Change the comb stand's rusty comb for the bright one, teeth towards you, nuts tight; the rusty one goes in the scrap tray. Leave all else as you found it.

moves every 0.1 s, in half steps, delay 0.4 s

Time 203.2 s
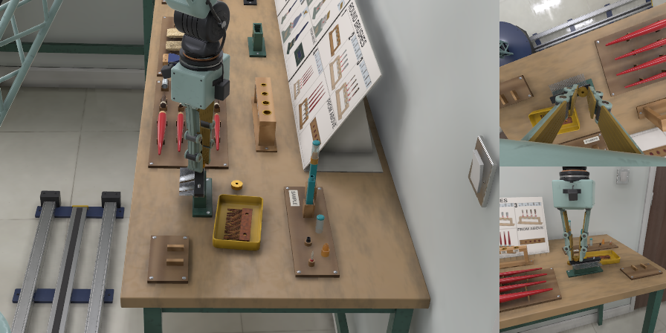C535 R487762634500600500556500583025e445585573

R500500500500584500500
R500500500500582500500
R500500500500582500500
R500500500500572500500
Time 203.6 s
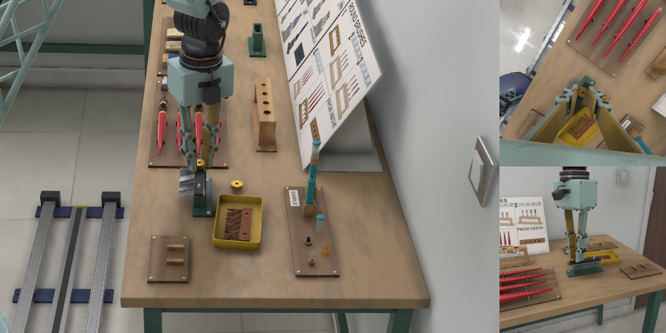C535 R487762634500600500594500535025e445585573

R500500500500542500500
hold
hold
R500500500500496500510
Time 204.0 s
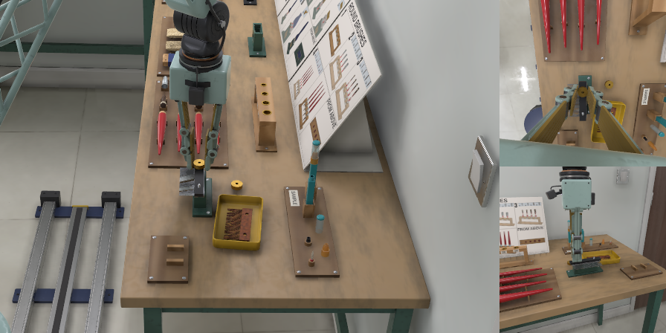C535 R487762634500600500597500475025e445585573

R500500500500486500508
R500500500500460500500
R500500500500434500500
R500500500500422500500
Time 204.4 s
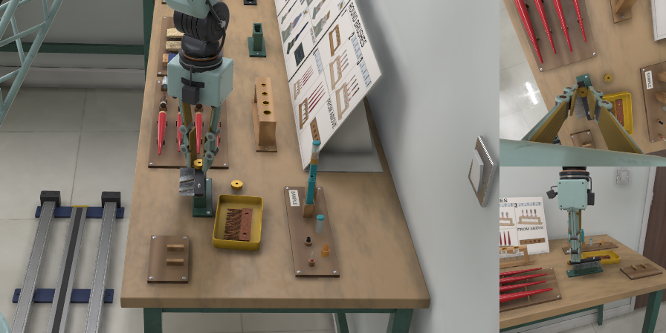C535 R487762634500600500593500464025e445585573

R500500500500418500500
R500500500500418500500
R500500500499418501500
R500500500499420501500
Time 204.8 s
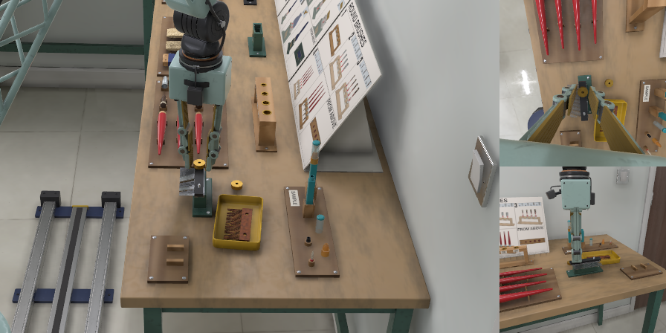C535 R487762634500600500600500499034e445585573

R500500500500420500500
R500500500500420500500
R500500500500418500500
R501502501500420500500
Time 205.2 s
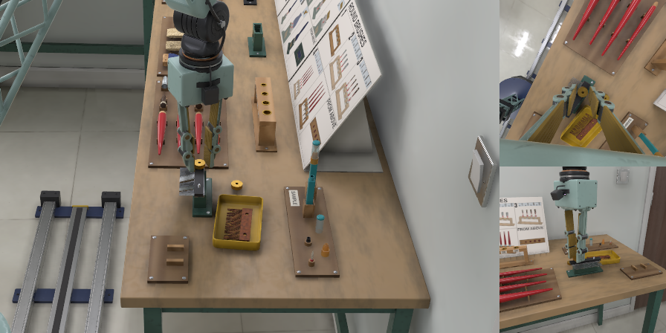C535 R487762634500600500582500557034e445585573

R500500500500420500500
R500500500500420500500
R500500500500420500500
R500500500500420500500
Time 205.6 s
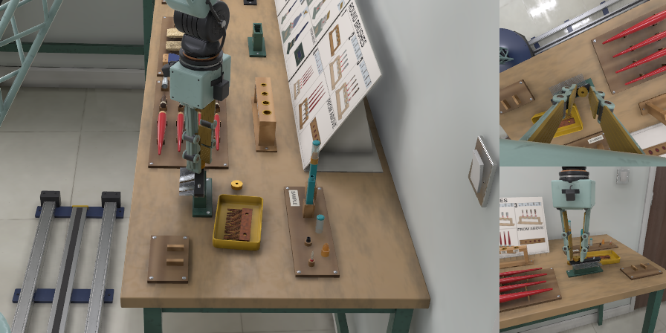C535 R487762634500600500535500594034e445585573

R500500500500418500500
R500500500500418500500
R500500500500418500500
R500500500500420500500
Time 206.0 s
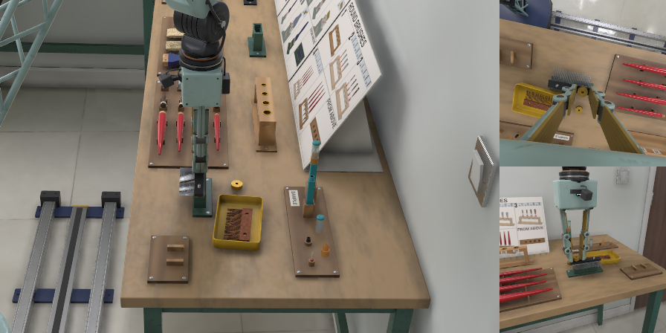C535 R487762634500600500475500597034e445585573

R500500500500420500500
R500500500500420500500
R500500500500420500500
R500500500500420500500
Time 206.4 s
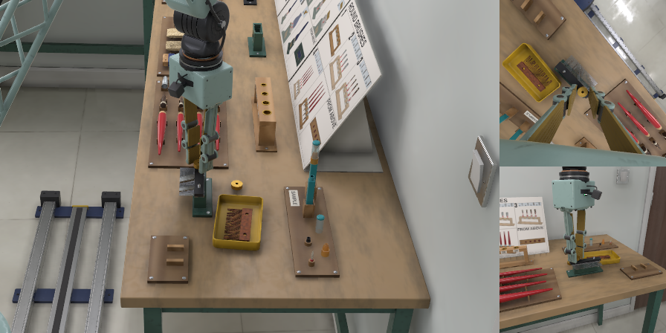C535 R487762634500600500423500564034e445585573

R500500500500420500500
R500500500500418500500
R500500500500418500500
R500500500500420500500
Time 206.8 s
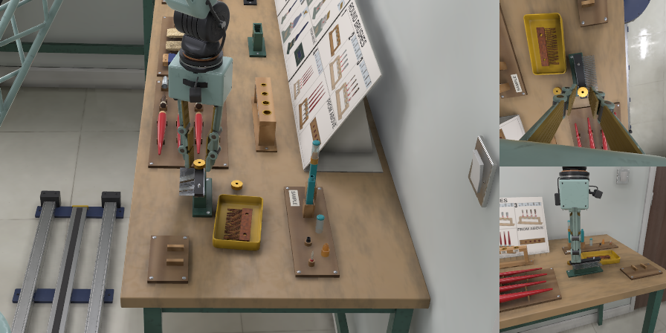C535 R487762634500600500400500509034e445585573

R500500500500420500500
R500500500500418500500
R500500500500418500500
R500500500500420500500
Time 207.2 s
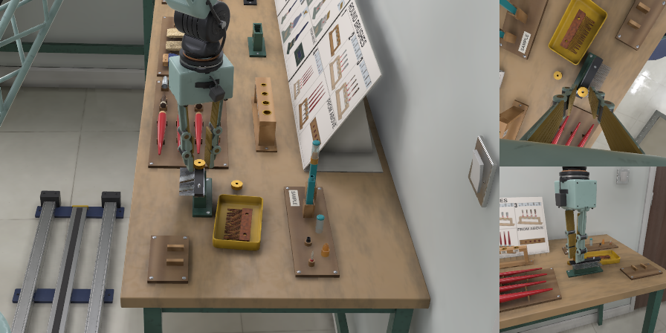C535 R487762634500600500413500450034e445585573

R500500500500426500481
R500500500500452500500
R500500500500486500500
R500500500500532500500
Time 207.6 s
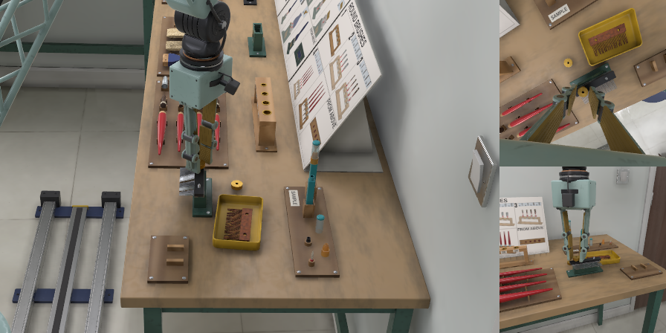C535 R487762634500600500457500410034e445585573

R500500500500568500500
R500500500500582500500
R500500500500582500500
R500500500500582500500
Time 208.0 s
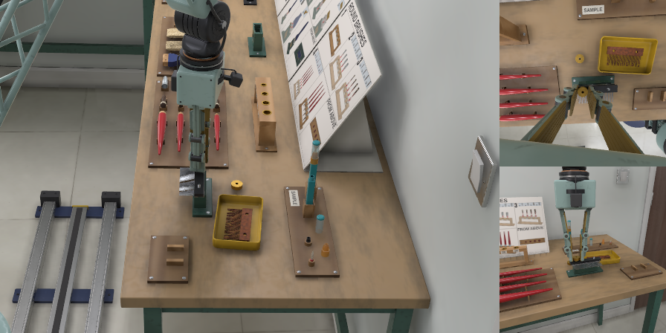C535 R486762634500600500482500402026e445585573

R500500500500582500500
R500500500500582500500
R500500500500584500500
R500500500500582500500
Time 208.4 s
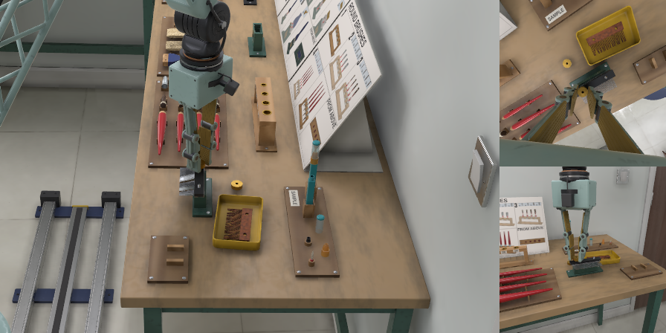C535 R486762634500600500429500429025e445585573

R500500500500582500500
R500500500500582500500
R500500500500582500500
R500500500500582500500
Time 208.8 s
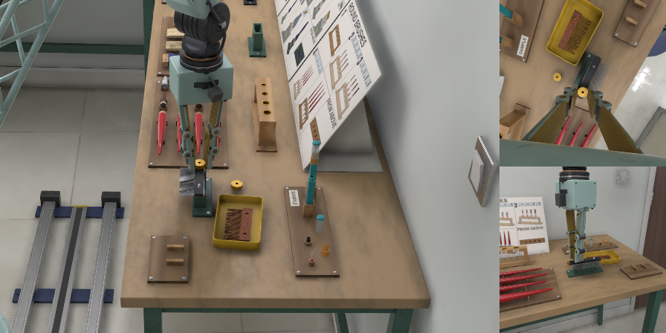C535 R487762634500600500401500484025e445585573

R500500500500582500500
R500500500500582500500
R500500500500582500500
R500500500500582500500
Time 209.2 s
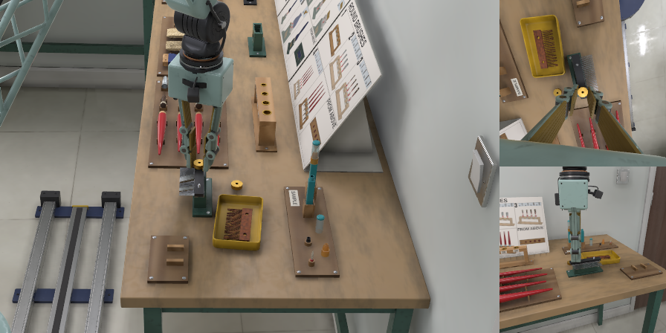C535 R487762634500600500410500544025e445585573

R500500500500582500500
R500500500500582500500
R500500500500582500500
R500500500500582500500
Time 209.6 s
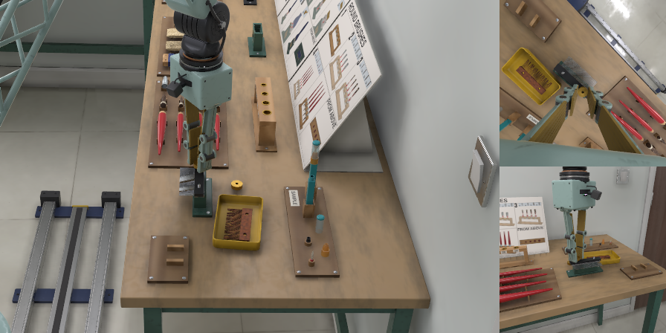C535 R487762634500600500453500588025e445585573

R500500500500582500500
R500500500500582500500
R500500500500582500500
R500500500500582500500
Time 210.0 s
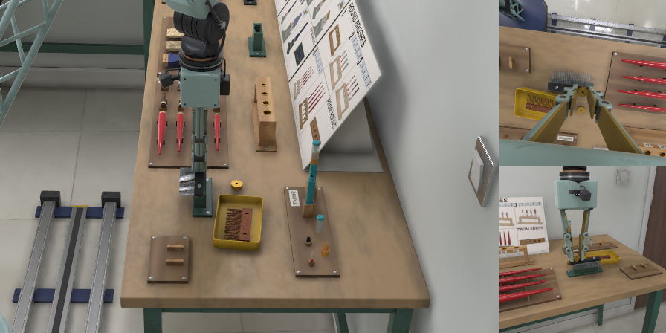C535 R487762634500600500513500599025e445585573

R500500500500582500500
R500500500500582500500
R500500500501582501500
R500500500501582501500
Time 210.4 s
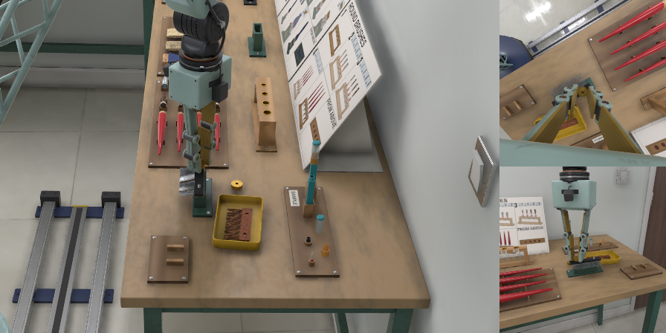C535 R487762634500600500568500573025e445585573

R501500501500582500500
R501500501499582501500
R501500501500572500500
R500500500503542500500
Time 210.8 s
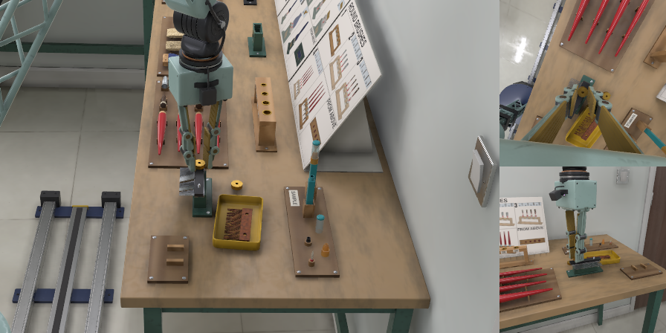C535 R487762634500600500598500520025e445585573

hold
hold
R501500501499496501510
R501500501499488501508
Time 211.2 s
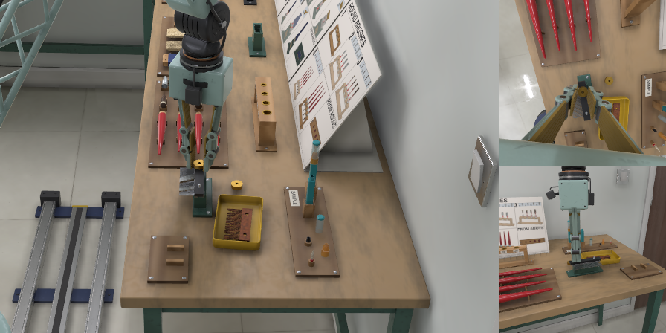C535 R487762634500600500594500466025e445585573

R501500501500460500500
R500500500500432500500
R499498499500420500500
R500500500500420500500
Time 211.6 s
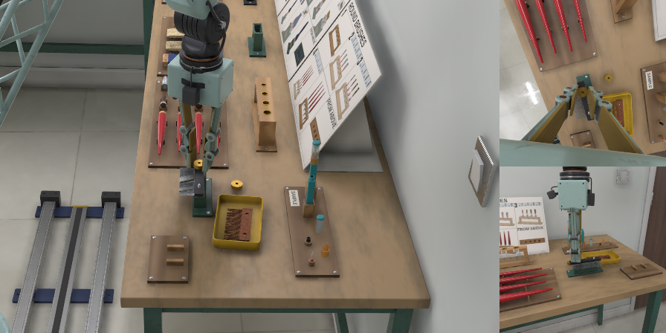C535 R487762634500600500594500466030e445585573

R500500500500418500500
R500500500500418500500
R500500500500420500500
R500500500500420500500
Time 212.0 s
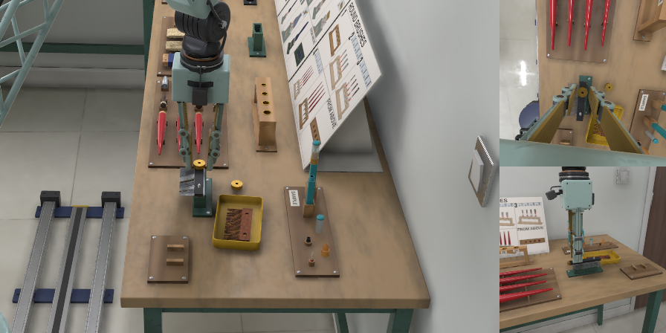C535 R487762634500600500599500514034e445585573

R500502500500418500500
R500500500500420500500
R500500500500420500500
R500500500500418500500
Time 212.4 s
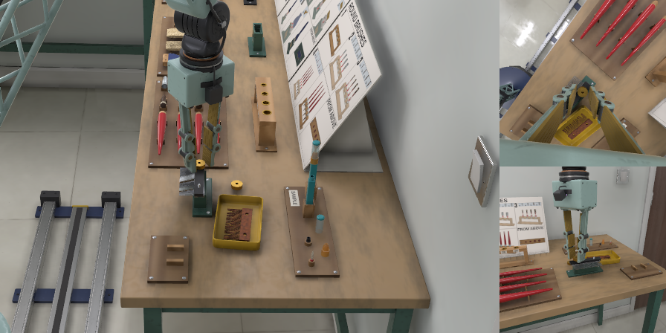C535 R487762634500600500573500568034e445585573

R500500500500420500500
R500500500500420500500
R500500500500420500500
R500500500500420500500
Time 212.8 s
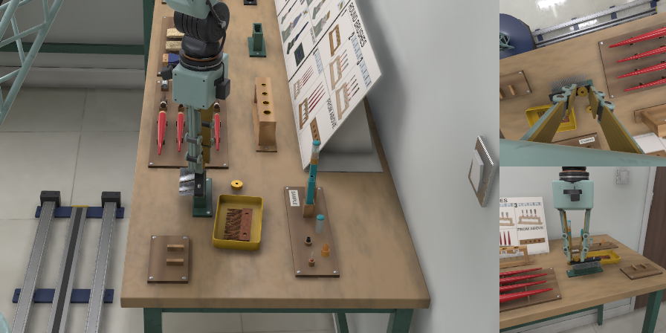C535 R487762634500600500520500598034e445585573

R500500500500418500500
R500500500500418500500
R500500500500420500500
R500500500500420500500
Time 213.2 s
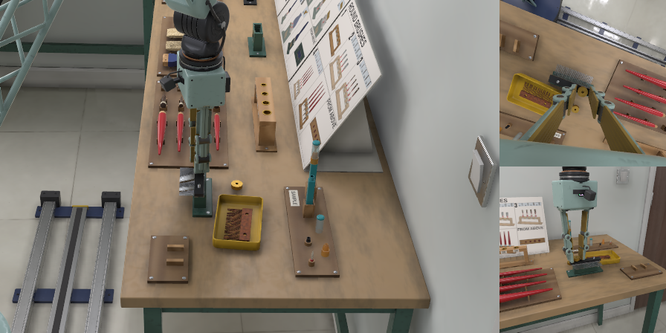C535 R487762634500600500461500592034e445585573

R500500500500420500500
R500500500500420500500
R500500500500418500500
R500500500500418500500
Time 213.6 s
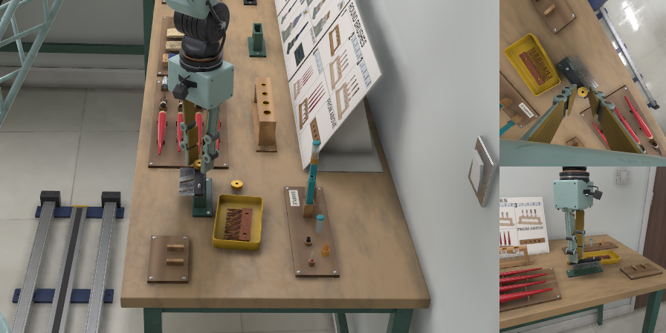C535 R487762634500600500415500552034e445585573

R500500500500420500500
R500500500500420500500
R500500500500420500500
R500500500500418500500
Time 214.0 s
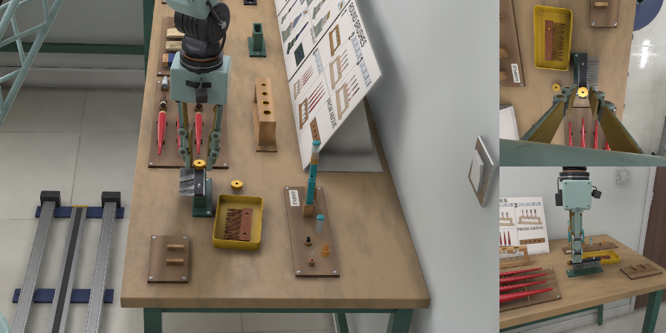C535 R487762634500600500400500494034e445585573

R500500500500418500500
R500500500500420500500
R500500500500420500500
R500500500500426500481
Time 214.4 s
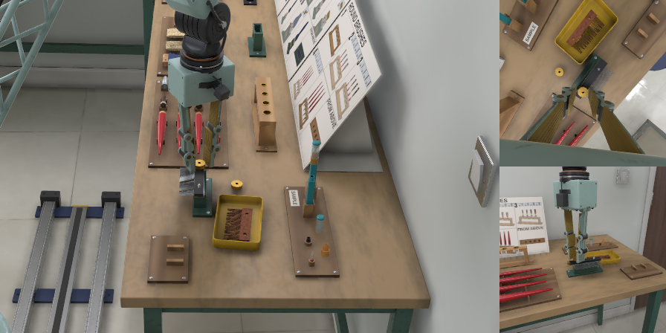C535 R487762634500600500422500438034e445585573

R500500500501452499500
R500500500501488499500
R500500500500532500500
R500500500500566500500
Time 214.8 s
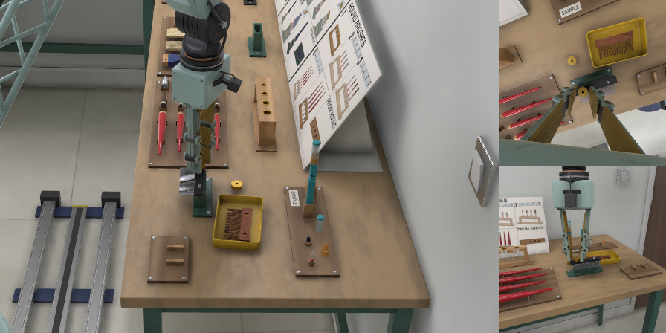C535 R487762634500600500471500404034e445585573

R500500500500582500500
R500500500500584500500
R500500500500582500500
R500500500500582500500
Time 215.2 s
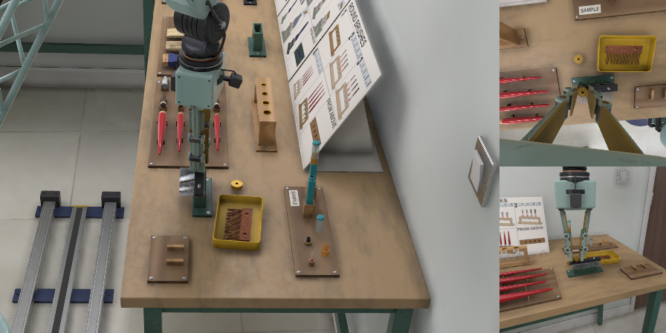C535 R487762634500600500469500405025e445585573

R500500500500582500500
R500500500500582500500
R500500500500582500500
R500500500500582500500
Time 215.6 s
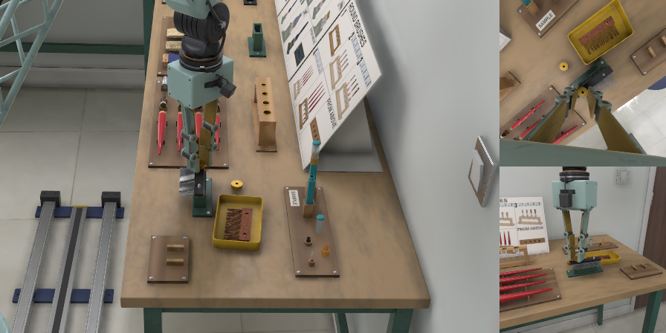C535 R487762634500600500419500441025e445585573

R500500500500582500500
R500500500500582500500
R500500500500582500500
R500500500500582500500
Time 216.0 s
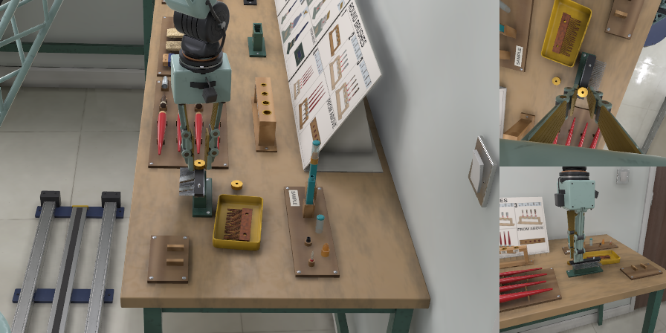C535 R487762634500600500400500499025e445585573

R500500500500582500500
R500500500500582500500
R500500500500582500500
R500500500500582500500
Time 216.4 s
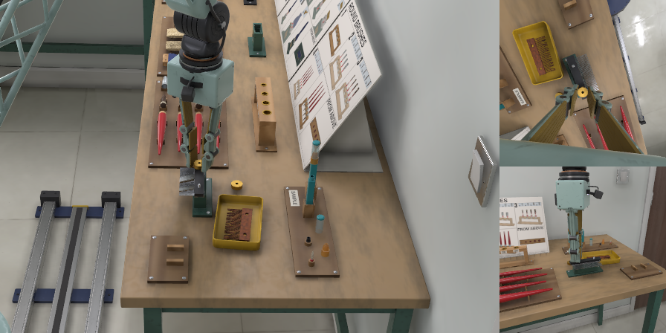C535 R487762634500600500418500557025e445585573

R500500500500584500500
R500500500500584500500
R500500500500582500500
R500500500500580500500
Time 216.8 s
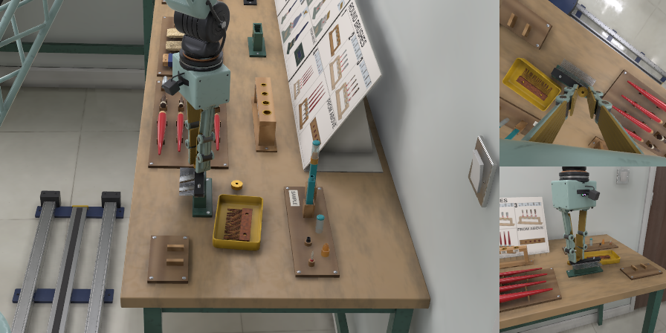C535 R487762634500600500467500594025e445585573

R500500500500582500500
R500500500500582500500
R500500500500582500500
R500500500500582500500
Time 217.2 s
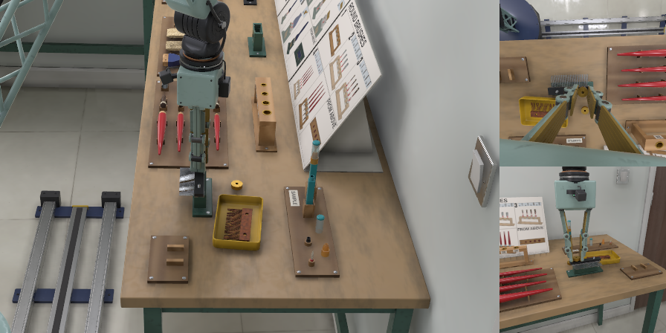C535 R487762634500600500528500596025e445585573

R500500500500582500500
R500500500500582500500
R500500500500582500500
R500500500500582500500
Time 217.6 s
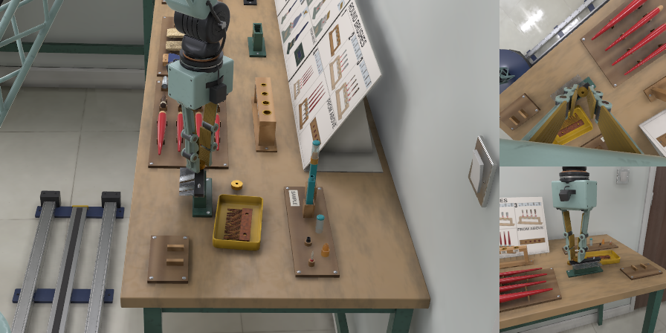C535 R487762634500600500579500562025e445585573

R500500500500584500500
R500500500500572500500
R500500500500540500500
R500500500500512500500
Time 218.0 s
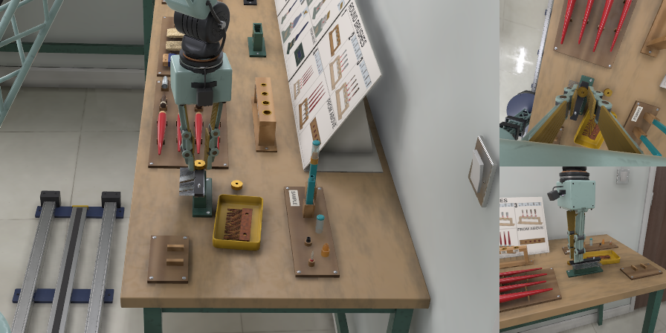C535 R487762634500600500600500505025e445585573

hold
hold
R500500500500496500510
R500500500500488500509
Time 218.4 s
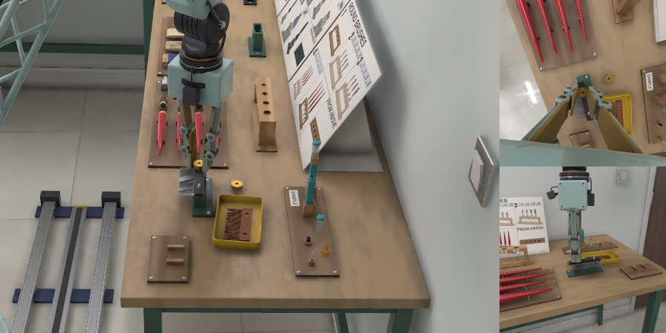C535 R487762634500600500593500464025e445585573

R500500500500460500500
R500500500500432500500
R500500500500420500500
R500500500500418500500
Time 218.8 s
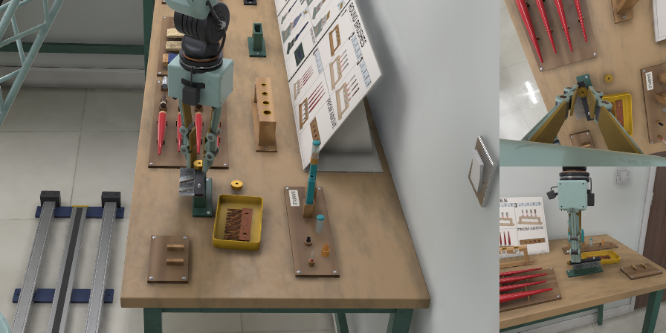C535 R487762634500600500595500467028e445585573

R500500500500418500500
R500500500500418500500
R500500500500418500500
R500500500500418500500
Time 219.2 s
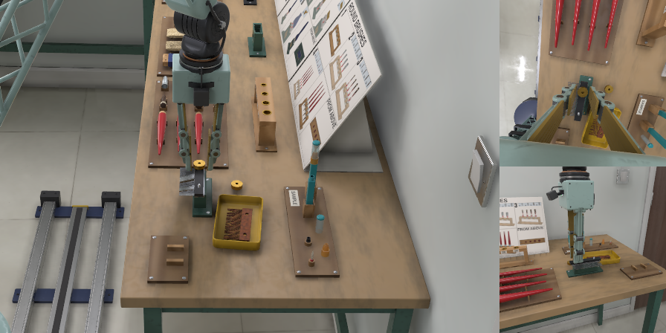C535 R487762634500600500597500522034e445585573

R500500500500418500500
R500500500500420500500
R500500500500420500500
R500500500500418500500
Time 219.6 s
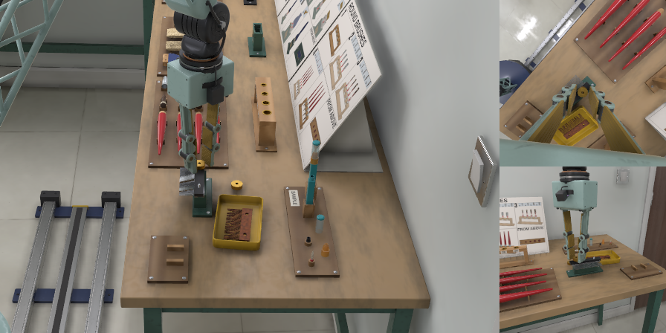C535 R487762634500600500566500575034e445585573

R500500500500418500500
R500500500500418500500
R500500500500418500500
R500500500500418500500
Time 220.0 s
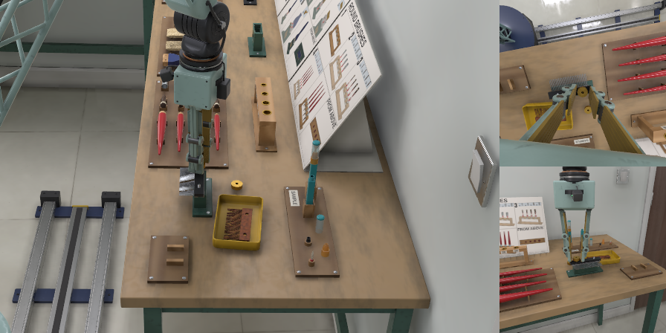C535 R486762634500600500511500599034e445585573

R500500500499420499500
R500500500499420499500
R500500500500418500500
R501500499500418500500
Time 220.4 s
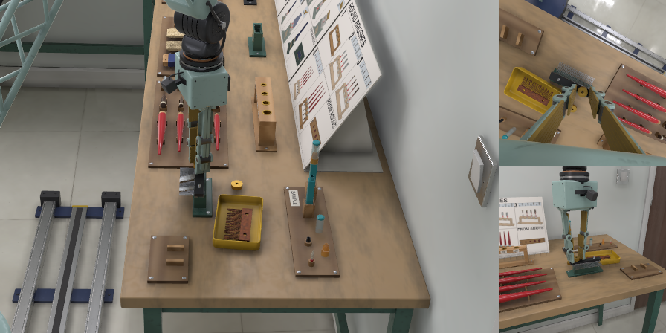C535 R486762634500600500451500587034e445585573

R500500500500418500500
R500500500500420500500
R500500500500420500500
R500500500500418500500
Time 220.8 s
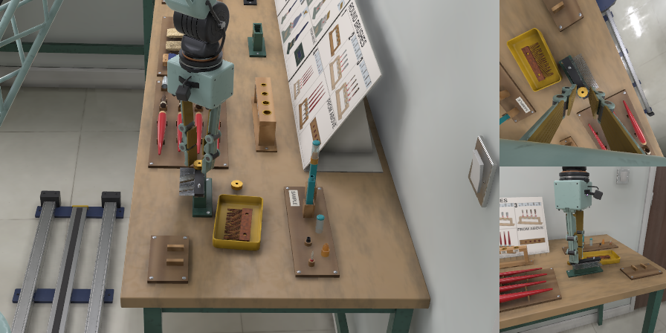C535 R487762634500600500410500543034e445585573

R500500500500418500500
R500500500500418500500
R500500500500418500500
R500500500500420500500
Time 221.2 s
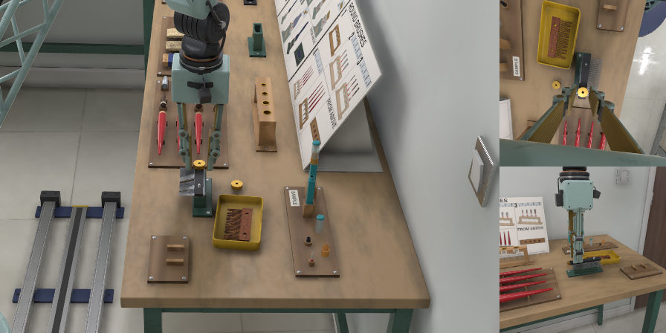C535 R487762634500600500401500483034e445585573

R500500500500418500500
R500500500500418500500
R500500500500418500500
R500500500500420500500
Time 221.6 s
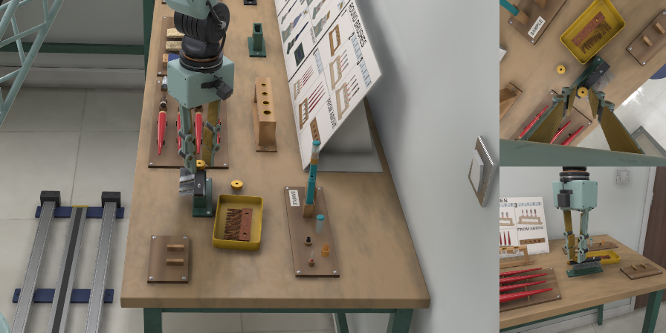C535 R487762634500600500429500429034e445585573

R500500500500420500500
R500500500500418500500
R500500500500418500500
R500500500500420500500
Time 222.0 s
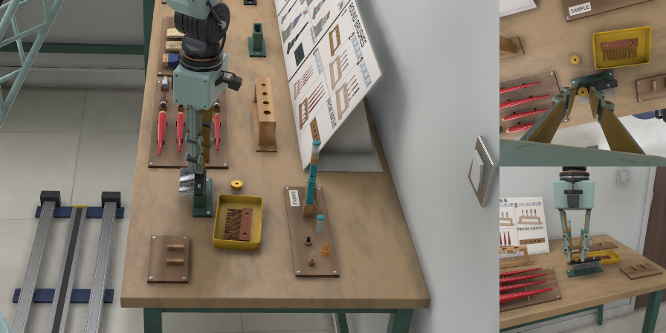C535 R487762634500600500484500401034e445585573

R500500500500420500500
R500500500500434500481
R500500500500464500500
R500500500500488500500
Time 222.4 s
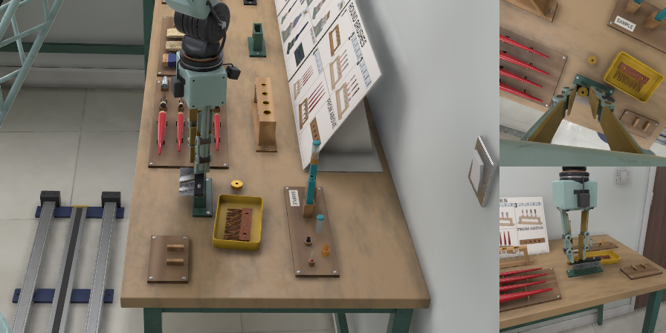C535 R487762634500600500543500410034e445585573

hold
R500500500500500500500
hold
hold
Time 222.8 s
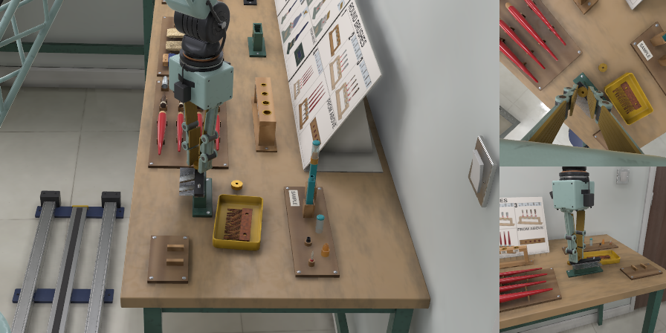C535 R487762634500600500570500428026e445585573

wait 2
R500500500500534500500
R500500500500570500500
R500500500500582500500
R500500500500582500500
R500500500500582500500
